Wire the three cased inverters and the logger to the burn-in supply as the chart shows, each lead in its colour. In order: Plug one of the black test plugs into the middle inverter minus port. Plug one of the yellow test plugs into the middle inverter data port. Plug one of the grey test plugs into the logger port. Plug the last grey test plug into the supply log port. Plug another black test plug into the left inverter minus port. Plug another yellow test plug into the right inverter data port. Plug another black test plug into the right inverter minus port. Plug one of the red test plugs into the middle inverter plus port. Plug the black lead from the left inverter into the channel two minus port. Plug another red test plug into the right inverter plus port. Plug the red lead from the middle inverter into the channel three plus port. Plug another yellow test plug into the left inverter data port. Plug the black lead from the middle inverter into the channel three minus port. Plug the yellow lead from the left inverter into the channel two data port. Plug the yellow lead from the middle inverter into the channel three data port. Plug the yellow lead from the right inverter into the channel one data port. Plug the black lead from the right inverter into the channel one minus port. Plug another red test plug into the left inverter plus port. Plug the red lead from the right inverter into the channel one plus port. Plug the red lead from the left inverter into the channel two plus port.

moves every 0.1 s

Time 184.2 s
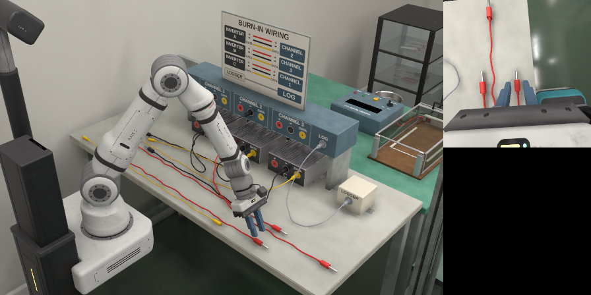C532 R528782570530591470431500428025e464648580

R500517502500501500500
R499518501
R500516501
R500512501
R500508500
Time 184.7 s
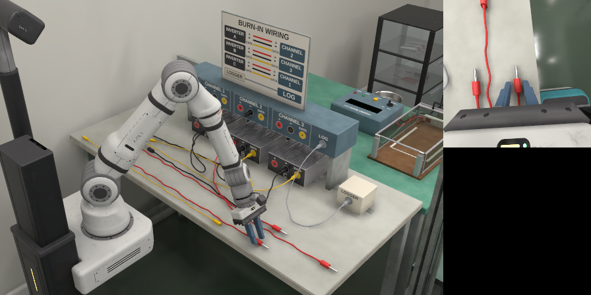C532 R528790570530591470430500429025e470653582

R500505500
R500504500
R500503500
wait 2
R500501499500500500475
hold
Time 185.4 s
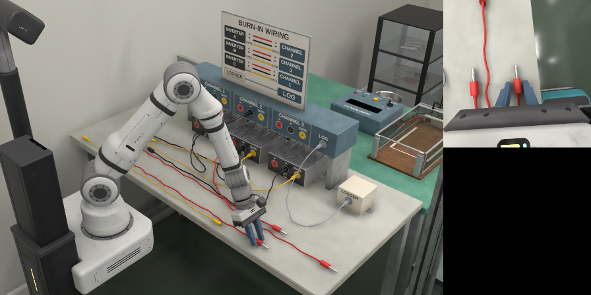C532 R528792570530591470430500428025e472654582

hold
R500501500
hold
hold
hold
hold
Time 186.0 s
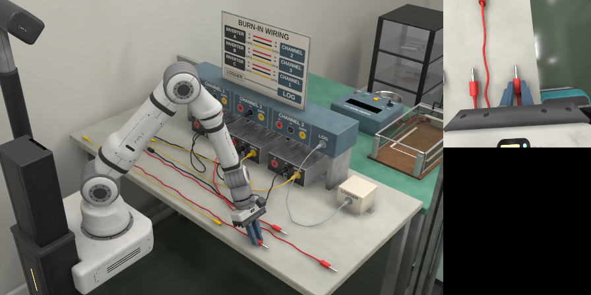C532 R528792570530591470430500429014e472654582

R501492504
R501482509
R502471514500495500500
R503465519500488500500
R504467522500484500500
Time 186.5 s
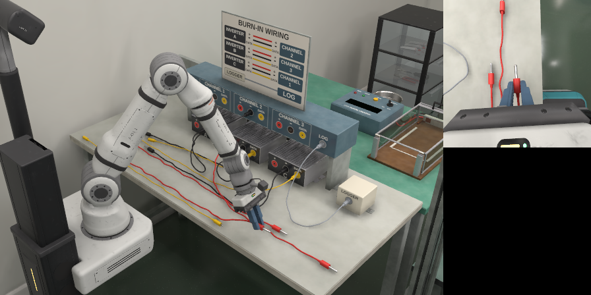C532 R529780576533591473436500423014e463648583

R504472524500482500500
R506477527500481500500
R507480530500481500500
R507484532501481500500
R508488534501481500500
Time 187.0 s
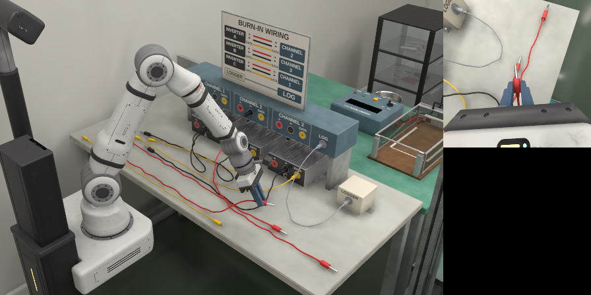C532 R533767593541591487470500405014e453642584

R508494535500481500500
R508499536500481499500
R508502537501481499500
R507503536500481500500
R506503536500481500500
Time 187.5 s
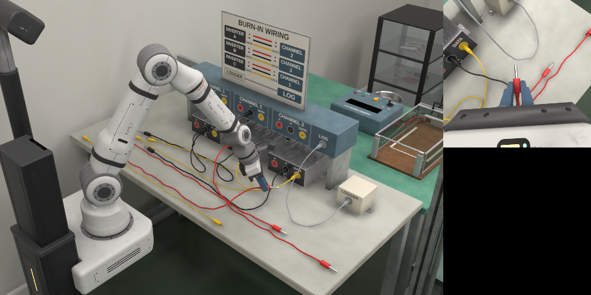C532 R537767613543590502506499400014e454644589

R504504536501481500500
R504504536501481500500
R502504536500480500500
R501504537500480499500
R499504537501481499500
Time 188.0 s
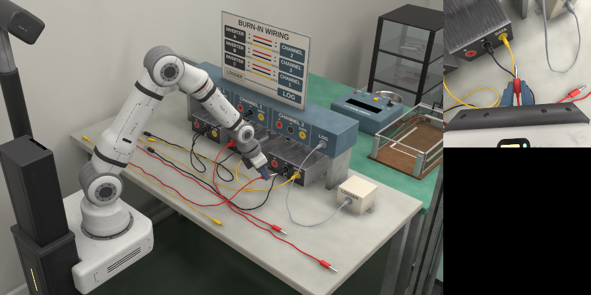C532 R538770633540590517541500409014e458648595

R497505537500481500500
R496505537500481500500
R495507539501481500500
R496509540501482500500
R501516537500488500500
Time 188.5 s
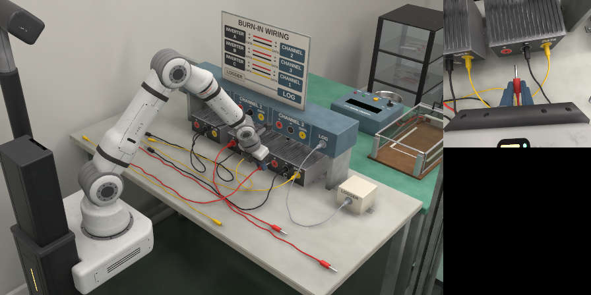C532 R536773652532590529567500426014e462653603

R507522531500494500500
R508522519500497500500
R505518508
R502509502
hold
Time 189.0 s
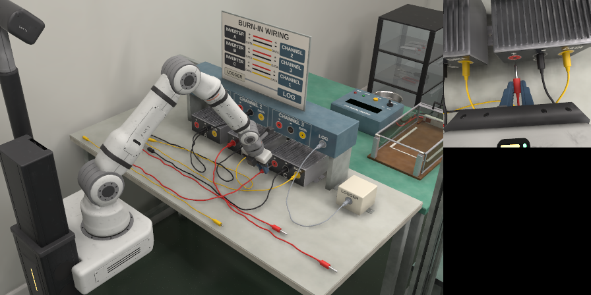C532 R539783661530590531571500430014e469661610

hold
hold
hold
R502500503
R505500506
R506500506
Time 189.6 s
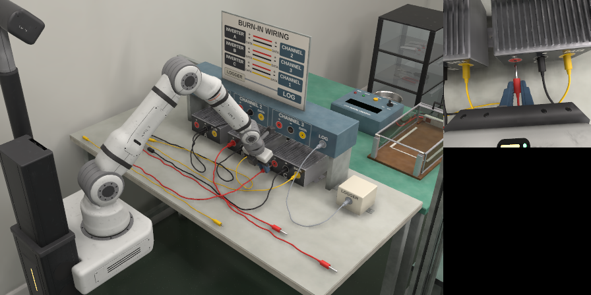C532 R540783662530590531571500430014e469662611

R506499505
R506499505
R506500507
R507500507
R507499507
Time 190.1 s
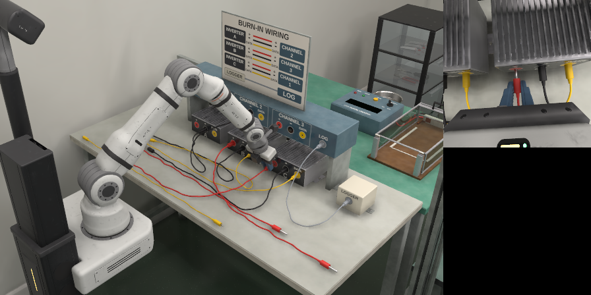C532 R544783666530590531571500430014e471665612

R507499507
R508499508501500499500
R508499508
R510499510
R510499510
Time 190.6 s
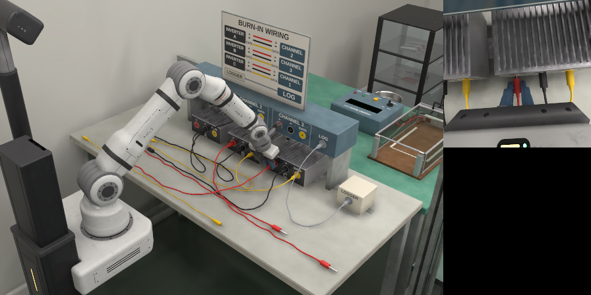C532 R546783668529591530571500430014e472667614

R508499508
R506499506
hold
hold
R505498505500500499500
R504498505499500500500
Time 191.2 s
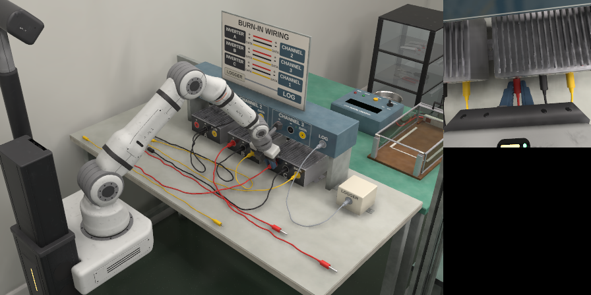C532 R547783669529591529571500430014e473668614

R503497504498500502500
R502496503498500503500
R503497503499500502500
R503497504
R504497504500500499500
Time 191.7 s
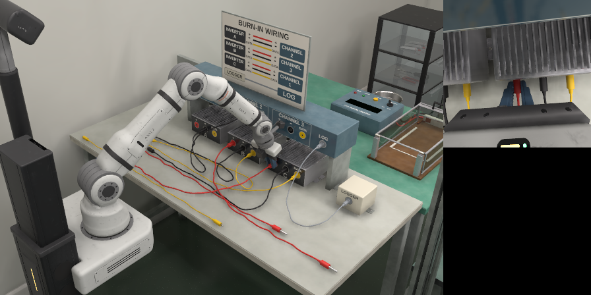C532 R547783669525593526571500430014e473669615

hold
hold
R501497502
R499497500
R499497499
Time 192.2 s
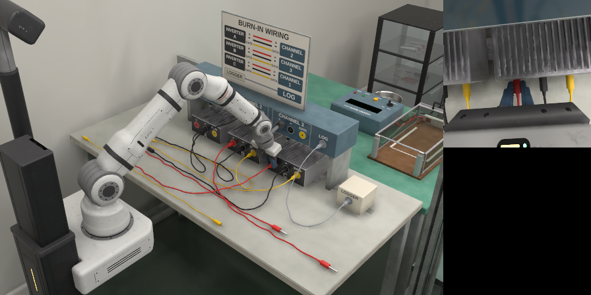C532 R547783669525593525571500430014e473668615

hold
hold
R499499499
hold
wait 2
R500499500
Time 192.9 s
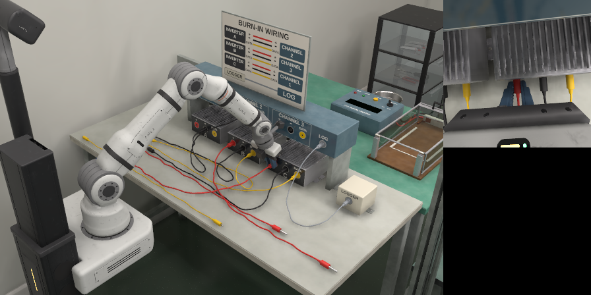C532 R547783669526593526571500430014e473668615

hold
hold
hold
R500499500500500500511
hold
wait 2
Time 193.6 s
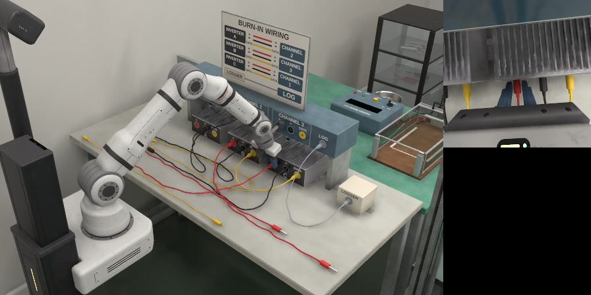C532 R547783669526593526571500430024e473668615

hold
hold
R498499498
R493492494
R489483488500501500500
R485476479500503500500
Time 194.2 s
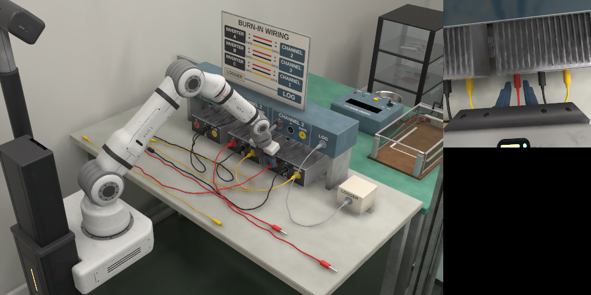C532 R545779667526593526571500430025e470664613

R483475471500506500500
R487478463500511500500
R493483457500515500500
R499491454500517500500
R505497453500518500500
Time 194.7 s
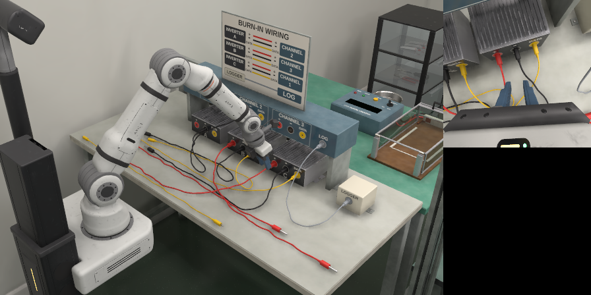C532 R539769646531593520554500416025e461652601

R508501453500518500500
R509502453500518499500
R509502453500519499500
R509501454500519499500
R510501454500519499500
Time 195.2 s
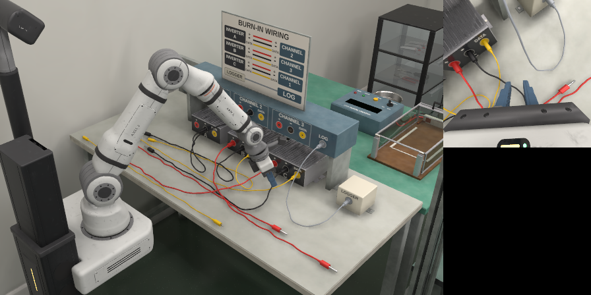C532 R544770621538592509522501402025e462649592

R511502453499518500500
R512502453499518500500
R513502454500519499500
R514502455500519499500
R516502455499518499500
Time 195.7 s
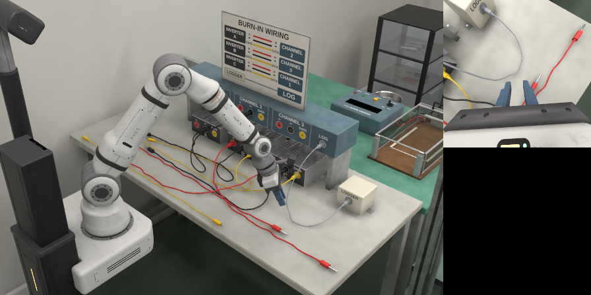C532 R550771598539592497490501400025e465650584

R518502456499518499500
R519502456499519499500
R520502457499519499500
R521502458499518499500
R522502459499518500500
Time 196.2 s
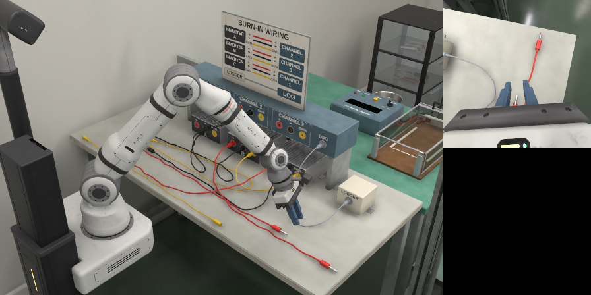C532 R560772574537591482456500410025e473655577

R523502460499518500500
R524504460499518499500
R525506460500516499500
R524509462500511499500
R520511467499507499500
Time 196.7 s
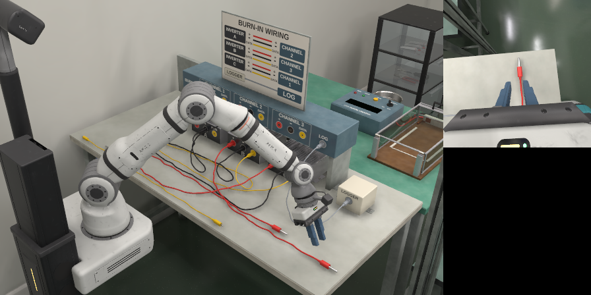C532 R574776550530591471429500429025e484665569

R513513479
R507512489
R502507496
R500502499
hold
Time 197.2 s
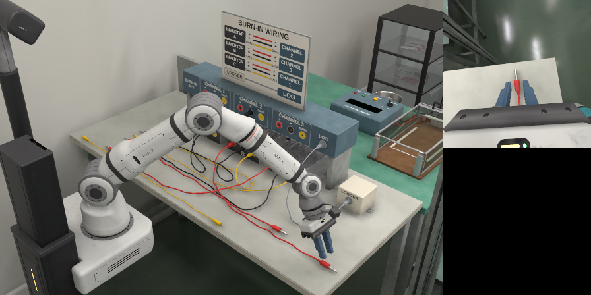C532 R578780543529590469427500431025e488671566

hold
R500505500500499500500
R500511501500498500500
R500517501500498500500
R500519501
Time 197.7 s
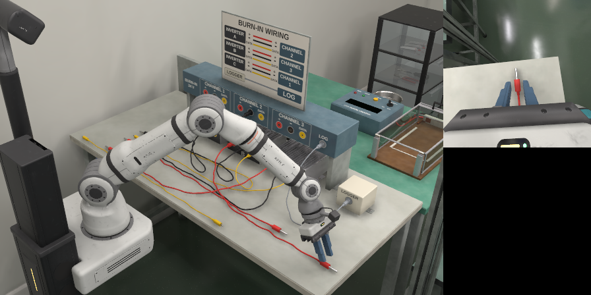C532 R578785544530590470429500430025e489673566

R500516500500499500500
R500512500
R500507500
R500505500
R500504500
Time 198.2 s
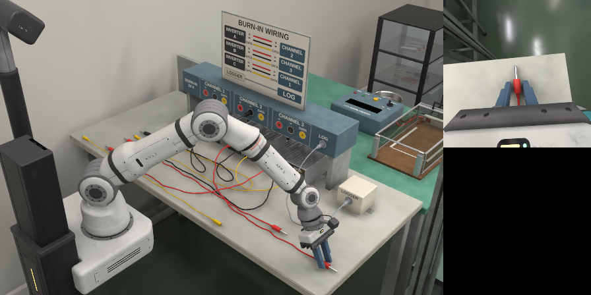C532 R578791544530591470430500429025e492676566

R500503500
hold
R500501500500500500475
hold
hold
hold
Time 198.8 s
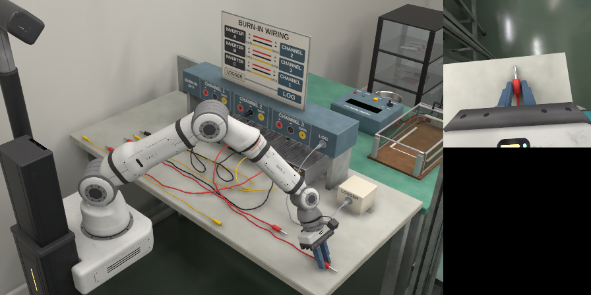C532 R578792543530590470430500429015e492676566

hold
hold
hold
hold
R498494505
R496485510
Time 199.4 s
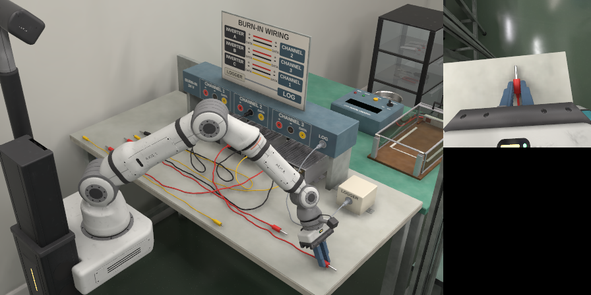C532 R578790545530590470430500429014e491676567

R493474517500497500500
R491468523500494500500
R489466529500491500500
R488467533500487501500
R487470536500484501500
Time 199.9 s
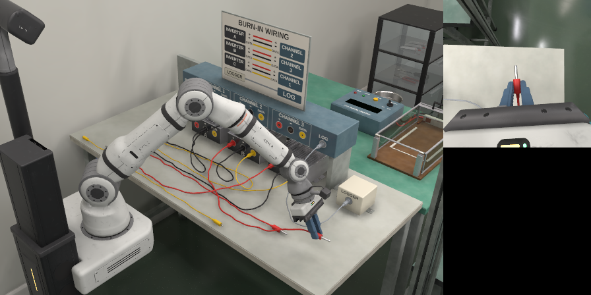C532 R572773560535590475443499418014e481663573

R486473537501482500500
R485475539501482500500
R485477539500482500500
R485481541500482500500
R484483542500482500500
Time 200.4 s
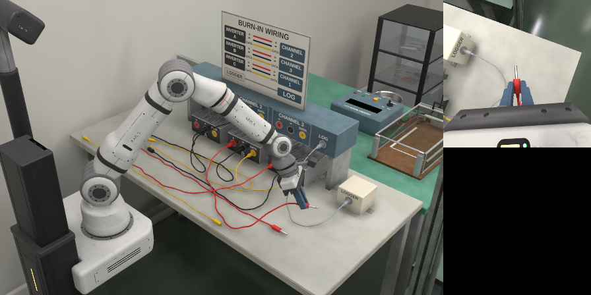C532 R564761582541590488474500404014e468651579

R483485543500482500500
R483486544501482500500
R483487544501483500500
R483487543500483500500
R482487543500482500500
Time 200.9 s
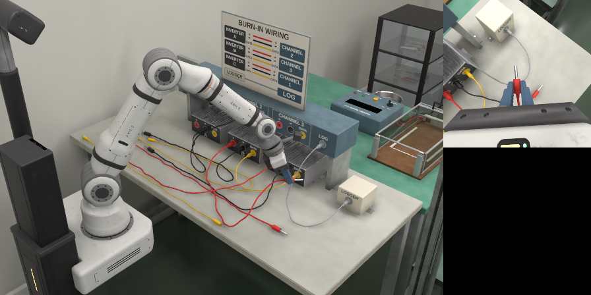C532 R554753606543590502507499400014e458645584

R482487544501482500500
R482487544501482500500
R482488544500482501500
R482487544500482500500
R482487544501482500500
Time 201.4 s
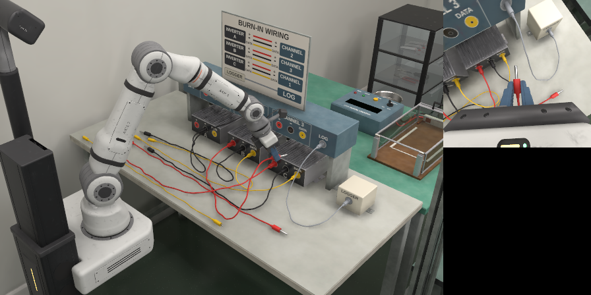C532 R545746630540590517540499408014e451642589

R481487543501482500500
R482487543501482500500
R483487544500482500500
R484490545500484500500
R490497547501487500500
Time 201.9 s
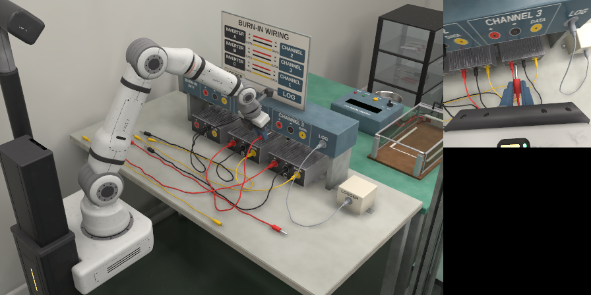C532 R535740654533590529567499426014e447642595

R498504547501491501500
R510512539
R519516528500499500500
R519512518
R513505512
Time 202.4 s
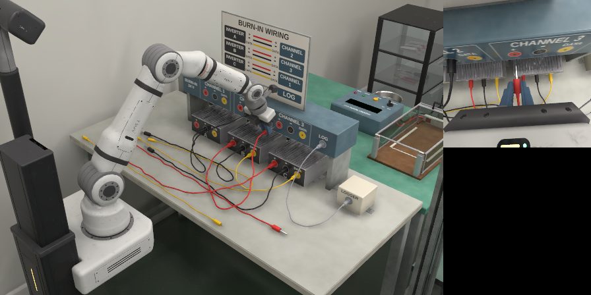C532 R541746670530590531571500430014e456650605

R506500506
R502500502
hold
hold
R503499502
